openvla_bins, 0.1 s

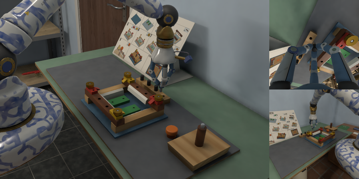R 102 -26 1055, -2 86 51, -83 27 -49, 11, tips 0 -13 146, 12 7 146, -12 7 146. Base. Camera 609, 3 -86 -51

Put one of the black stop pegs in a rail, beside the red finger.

117 126 118 129 121 124 0 128 129 128 127 127 127 130 127 127 128 128 128
